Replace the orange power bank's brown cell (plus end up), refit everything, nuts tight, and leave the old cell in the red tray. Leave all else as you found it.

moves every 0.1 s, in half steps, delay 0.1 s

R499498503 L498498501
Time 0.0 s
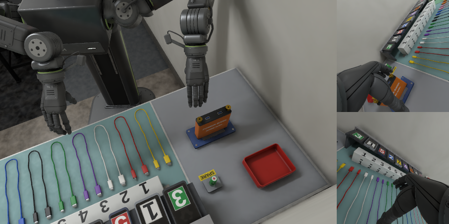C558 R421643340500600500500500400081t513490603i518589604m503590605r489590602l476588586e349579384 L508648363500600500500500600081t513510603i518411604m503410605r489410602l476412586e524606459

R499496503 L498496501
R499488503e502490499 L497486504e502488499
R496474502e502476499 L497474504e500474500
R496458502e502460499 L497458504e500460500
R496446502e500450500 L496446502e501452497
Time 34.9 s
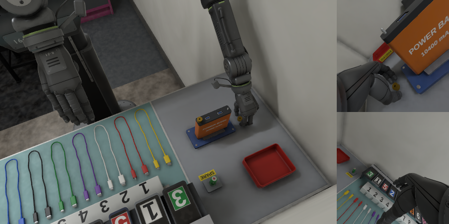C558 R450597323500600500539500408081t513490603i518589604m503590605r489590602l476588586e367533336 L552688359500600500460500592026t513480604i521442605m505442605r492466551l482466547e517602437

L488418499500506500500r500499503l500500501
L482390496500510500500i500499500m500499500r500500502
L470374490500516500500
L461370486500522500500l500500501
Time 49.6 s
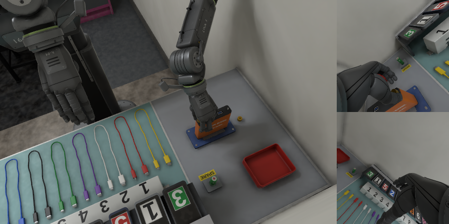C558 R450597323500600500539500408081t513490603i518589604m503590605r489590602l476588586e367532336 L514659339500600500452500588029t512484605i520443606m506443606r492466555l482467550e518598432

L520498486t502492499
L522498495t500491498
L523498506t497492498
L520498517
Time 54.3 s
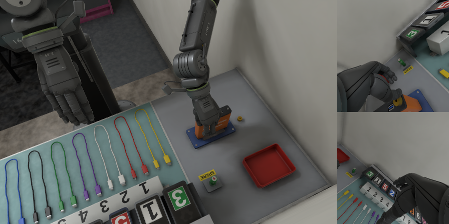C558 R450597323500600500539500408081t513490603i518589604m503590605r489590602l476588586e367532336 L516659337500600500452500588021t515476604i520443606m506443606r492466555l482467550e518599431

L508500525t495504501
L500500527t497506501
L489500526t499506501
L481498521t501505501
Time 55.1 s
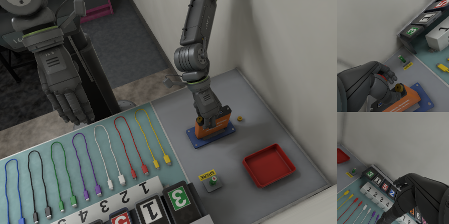C558 R450597323500600500539500408081t513490603i518589604m503590605r489590602l476588586e367532336 L516659342501600500452500588025t510481605i520443606m506443606r492466555l482467550e518598436

Li500507500m500506500
L493496508i500507500m500506500
Li500507500m500506500
Lt500498500i500503499m500502499
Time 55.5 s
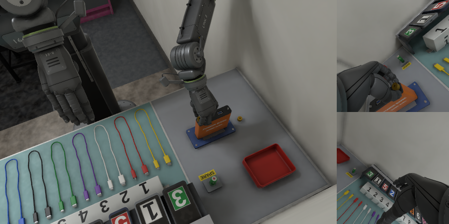C558 R450597323500600500539500408081t513490603i518589604m503590605r489590602l476588586e367532336 L514659343500600500452500588016t512479605i520451606m506450606r492466555l482467550e518597436

Lt501493499i499505498m499504498
Lt501488497i498506496m499506496r500500498l500500498
Lt502485496i498508497m499508496
Lt501487496i498509497r500500497l501500498
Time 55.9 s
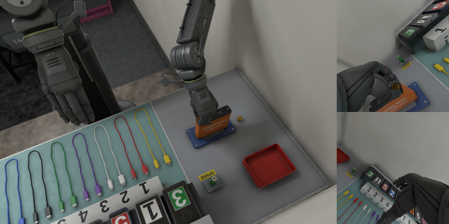C558 R450597323500600500539500408081t513490603i518589604m503590605r489590602l476588586e367532336 L514659343500600500452500588011t513475604i520452606m505452606r492466555l482467550e518597437

L496496502l501499498
L496490502i498509496r500500498
L496484502r500500498l500500498
L497476504r500500498l500500498
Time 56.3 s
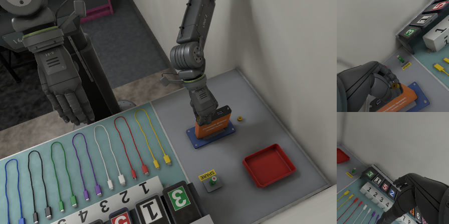C558 R450597323500600500539500408081t513490603i518589604m503590605r489590602l476588586e367532336 L514659343500600500452500588009t513474604i520453606m505452605r492466552l483466547e518597437

L497476504
Lt500492498i499504499m500505498r500500498l500500498
Lr500500498
Ll500499498
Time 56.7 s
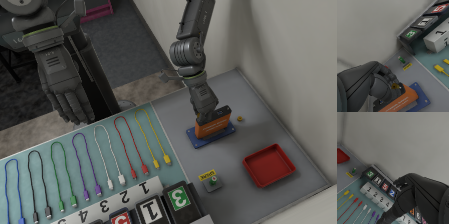C558 R450597323500600500539500408081t513490603i518589604m503590605r489590602l476588586e367532336 L514655344500600500452500588009t512475604i520454605m505452605r492466550l482466545e518596437

Lr500499499
hold
hold
L481486494500492500500r499499499
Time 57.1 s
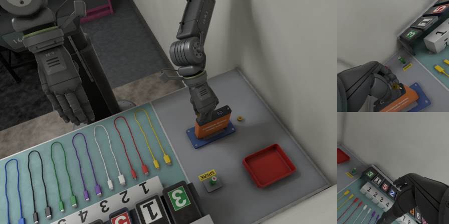C558 R450597323500600500539500408081t513490603i518589604m503590605r489590602l476588586e367532336 L514655344500600500452500588010t512475604i520454605m505452606r492466548l482465543e518596437

L461480486500484500500e503504471
L442498478500476500500e503512449
L434528475500470500500e499528431
L434568475499470498500t501490497i499505498m500506497r500499499e492550428
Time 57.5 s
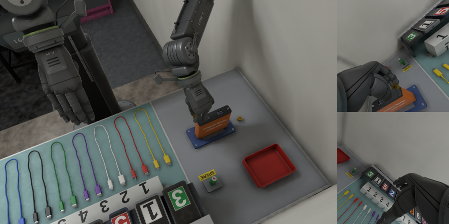C558 R450597323500600500539500408081t513490603i518589604m503590605r489590602l476588586e367532336 L509654342500600500446500584010t512475604i520454605m505452606r491465547l482465543e518597434

L442600478499474498500t501488497i499506498e485562427
L457624486499480498500t501488496m500507496
L471630492500488500500t501487496
L480618497500494500500
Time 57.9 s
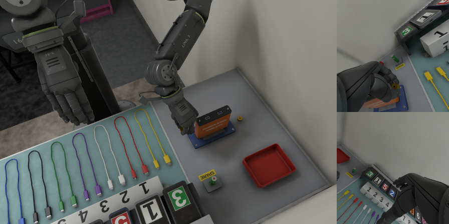C558 R450597323500600500539500408081t513490603i518589604m503590605r489590602l476588586e367532336 L500668338501600500434500575009t512475604i520454605m506452605r491464547l482465543e516606422

L488598499500496500500m499507497
L491568500
L496544502t501490497i499504498m499505497
Lt500497499i499502499m500502499
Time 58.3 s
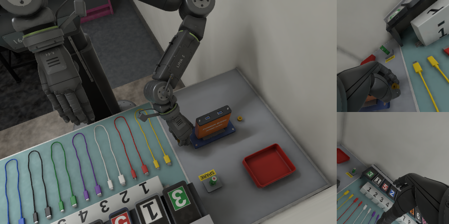C558 R450597323500600500539500408081t513490603i518589604m503590605r489590602l476588586e367532336 L498686337500600501431500573009t512475604i520454605m506452605r491464547l482465543e513614418

Lt500501500i500499500m501500500
Lt500501500i500499500m501499500
Lt500502500i500498500m500498500
Lt500502500i500497500m500497500
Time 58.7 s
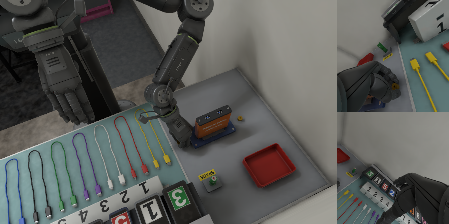C558 R450597323500600500539500408081t513490603i518589604m503590605r489590602l476588586e367532336 L498688337500600501431500572012t512477604i520453605m506451605r491464547l482465543e513616418

Lt500505500i500493500m500492500r500501501l500500501
Lt501505500i500490500m500491500r500502503l500502502
Lt501503500m499493500r500501505l500501504
L496496502t501499500i500496500m499498500l500501503
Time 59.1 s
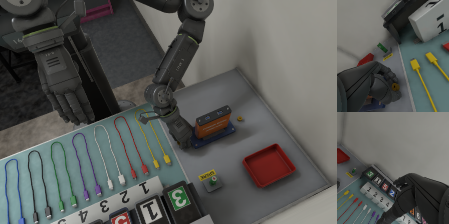C558 R450597323500600500539500408081t513490603i518589604m503590605r489590602l476588586e367532336 L498688337500600501431500572023t512481604i520447605m506444605r492465548l482466544e513616418

L496476502t500503500i500494500m499495500r500500502
L498450501t500506500i500491500m500492500r500500503l500500501
L504414503500502500500l500500501
L513386507500506500500
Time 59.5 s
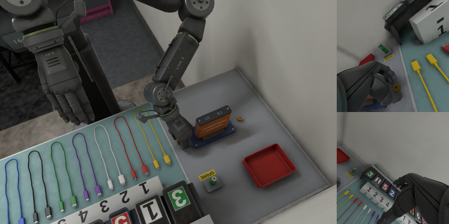C558 R450597323500600500539500408081t513490603i518589604m503590605r489590602l476588586e367532336 L498685337500600501431500573033t512484604i520438605m505438605r492466552l482467547e513614418

L527370513500512500500r500500502l501500501e524428537
L539366519500516500500l501500501e522426552
L558382526500522500500l500500501e516430566
L574404534500526500500l500500501e510438580
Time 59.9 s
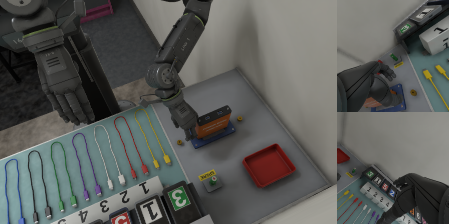C558 R450597323500600500539500408081t513490603i518589604m503590605r489590602l476588586e367532336 L502666339500600500435500576041t512487604i520434605m506434605r492466555l482467548e517604424

L592424540500534500500l500500501e502442584
L601440545500538500500
L592478539500534500500l500500501
L569520530499526498500
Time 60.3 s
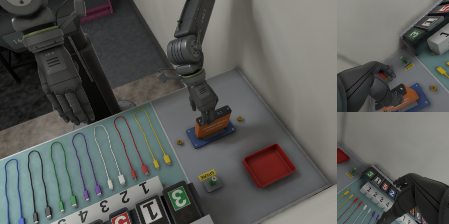C558 R450597323500600500539500408081t513490603i518589604m503590605r489590602l476588586e367532336 L516652345500600501449499586042t512488604i520433605m506434605r492466555l482467549e518594438

L541560519499516498500
L519580511t500498500i500502500m500503500
L505576504t500495500i500505500m500505500
L499560503m500505500
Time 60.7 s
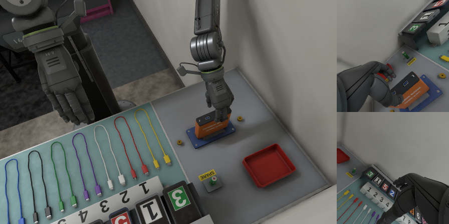C558 R450597323500600500539500408081t513490603i518589604m503590605r489590602l476588586e367532336 L525659348500600500460500592041t512487604i520434605m506434605r492466555l482467550e517594442

L496536502t500496500i500505500m500505500
Lt500496500i500505500m500505500
Li500505500m500505500
Lt500497500i500505500m500505500
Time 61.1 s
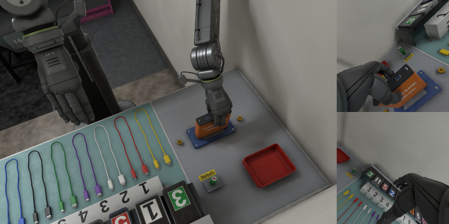C558 R450597323500600500539500408081t513490603i518589604m503590605r489590602l476588586e367532336 L525667349501600500460500592030t513483604i520440605m506440605r492466555l482467550e517596441

Lt500497500i499505500m500506500
Lt500499500i499501500m500502499
Lt501490498i499504499m499505498r500500499l501500499
Lt502482495i499508497m499508496r500500497l501500498
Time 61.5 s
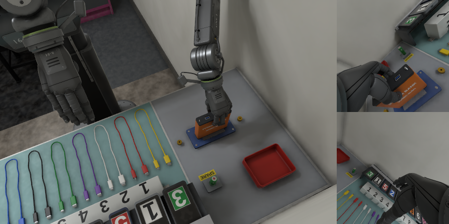C558 R450597323500600500539500408081t513490603i518589604m503590605r489590602l476588586e367532336 L525667348501600500460500592026t513482604i520443606m506444606r492466555l482467550e517596441

Lt502479494i499510497m499510496
Lt502479494i499511497m500511496l500500498
L498492501r500500498l500500498
L498480501r500500498
L498462501r500500498l501499498
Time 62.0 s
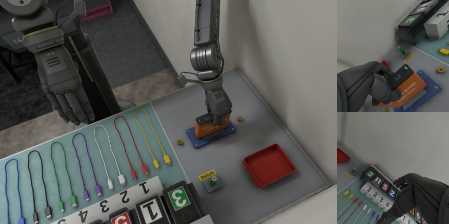C558 R450597323500600500539500408081t513490603i518589604m503590605r489590602l476588586e367532336 L525667349501600500460500592023t513480604i520444605m506444605r492466552l482467547e517596441

L496444502
L496428502r500500498l500500498
L496420500
L498416501
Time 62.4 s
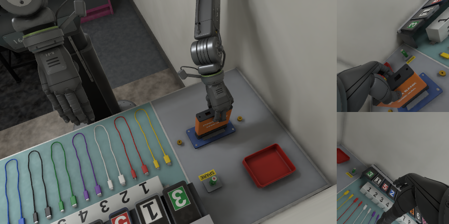C558 R450597323500600500539500408081t513490603i518589604m503590605r489590602l476588586e367532336 L525659349501600500460500592023t513480604i520445605m506444605r492466550l483466545e517594442

L497416499r500499498l500499499
L497418499
L496426500
L496440502
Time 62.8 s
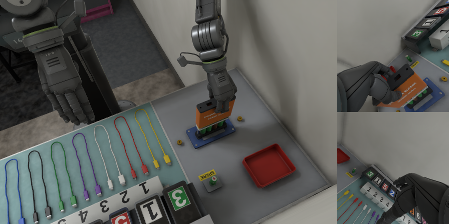C558 R450597323500600500539500408081t513490603i518589604m503590605r489590602l476588586e367532336 L526646349501600500460500592023t513480604i520445605m506444605r492465548l482466544e517591445

L496464502
L496482502
hold
hold
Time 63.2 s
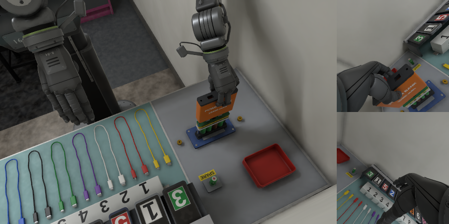C558 R450597323500600500539500408081t513490603i518589604m503590605r489590602l476588586e367532336 L525639349501600500460500592023t513480604i520445605m506444605r492465548l482465543e517590445

hold
L504484487
L514480470
L530502449
L540540433
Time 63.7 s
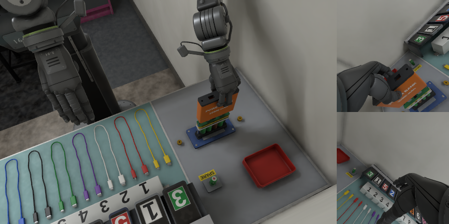C558 R450597323500600500539500408081t513490603i518589604m503590605r489590602l476588586e367532336 L526637347501600500460500592023t513480604i520445605m506444605r492465548l482465543e517590443

L544580428500498500500e507532420
L541606430
L536618439
L529618451
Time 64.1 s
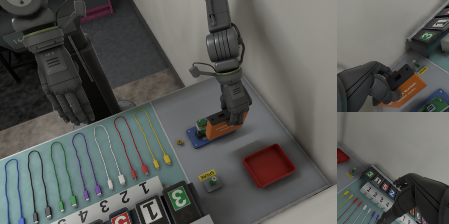C558 R450597323500600500539500408081t513490603i518589604m503590605r489590602l476588586e367532336 L533647335500600501460499592023t513480604i520445605m506444605r492465548l482465543e518595431

L518606469
L510588484
L502564495
L500542500t501484496i499507498m499508497r500499499
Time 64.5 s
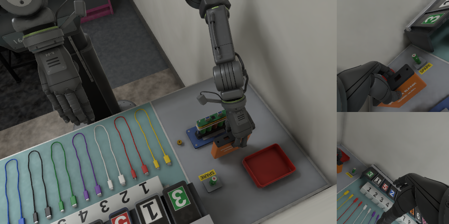C558 R450597323500600500539500408081t513490603i518589604m503590605r489590602l476588586e367532336 L538665328500600501460499591023t513480604i520445605m506444605r492465548l482465543e517602422

Lt500494499i500502499m500503499r500499500
Lt500501500i500499500m500499500r500501500
L496500502t500501500i500499500m500499500r500501500
Lt500502500i500498500m500498500
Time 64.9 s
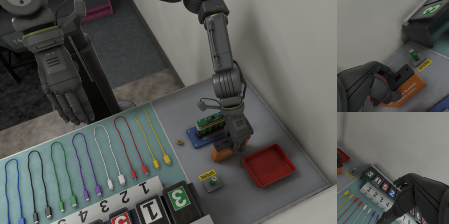C558 R450597323500600500539500408081t513490603i518589604m503590605r489590602l476588586e367532336 L538671328500600501459500591025t513481605i520444605m506444605r492465548l482465543e516605420

Lt500502500i500498500m500498500
Lt500505500i500494500m500493500r500500501l500500501
Lt500506500i500491500m500491500r500500503l500501503
Lr500501503
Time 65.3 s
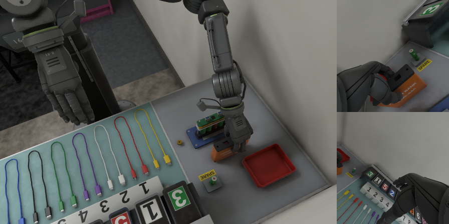C558 R450597323500600500539500408081t513490603i518589604m503590605r489590602l476588586e367532336 L538671328500600500459500591031t513484605i520441605m506440606r492466548l482465543e516605420

Lr500501505l501502503
Lt500501500l501502503
L496486502r500500503
L496466502r500499503
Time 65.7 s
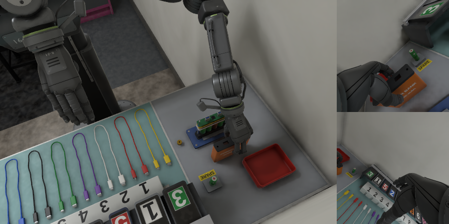C558 R450597323500600500539500408081t513490603i518589604m503590605r489590602l476588586e367532336 L538671328500600501459500591043t512488605i520433605m506433606r492467553l482467547e516605421

L496446502r500500502l500500501
L498438501
L497444499
Ll500499501
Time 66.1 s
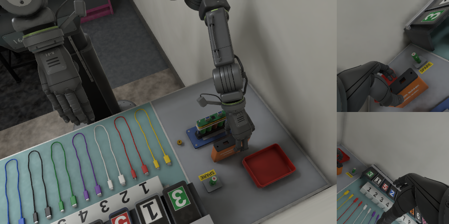C558 R450597323500600500539500408081t513490603i518589604m503590605r489590602l476588586e367532336 L538664328501600500459500591043t512489605i521433605m506433606r492466555l482468549e517602422

hold
L496494502
hold
hold
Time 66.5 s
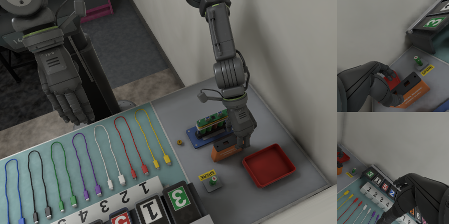C558 R450597323500600500539500408081t513490603i518589604m503590605r489590602l476588586e367532336 L538660328500600501459500591043t512489605i521433605m506433606r492467555l482467550e517601423

Li499500500
Lt500502501i499497501m499504498
Lt500509501i497490501m498518489
Lt500516500i495483500m499528473
Lt500519498i494482498m500525466
Li495488497m501514472
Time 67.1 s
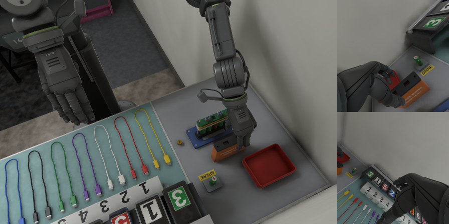C558 R450597323500600500539500408081t513490603i518589604m503590605r489590602l476588586e367532336 L538660328500600501459500591047t512496606i518423607m504450594r492467555l482467550e517601423

Lm501504485
Lm500502494
Lm500500495
hold
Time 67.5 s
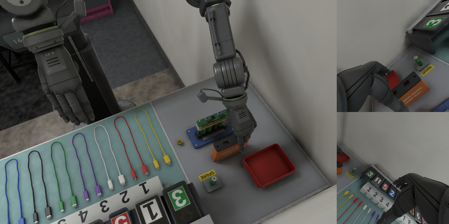C558 R450597323500600500539500408081t513490603i518589604m503590605r489590602l476588586e367532336 L538660328500600501459500591058t512510603i513414605m505464566r492467555l482467550e517601423

L496492509t501491501i500505500
L489482523t501486501i500510500
L483470547t500485501i500510500
L473460574t500488500
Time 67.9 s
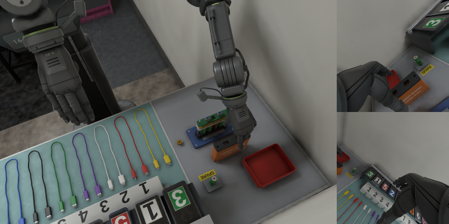C558 R450597323500600500539500408081t513490603i518589604m503590605r489590602l476588586e367532336 L537660330501600501459500591048t513503605i513420607m505464563r492467555l482467550e518600424

L466462596500502500500t500488500i500507499
L462474607t500487500i500511500
L465498594t500489500i500512500
L475532562t500491500i500512500
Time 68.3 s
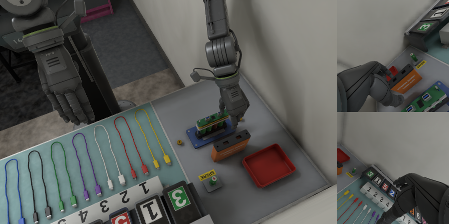C558 R450597323500600500539500408081t513490603i518589604m503590605r489590602l476588586e367532336 L533654343501600500460501592028t513488605i513431605m505464563r492467555l482467550e518595438

L486552530t500498500i500505500
L494554510t500497500i500506500
L496540505t500496500i500506500
hold
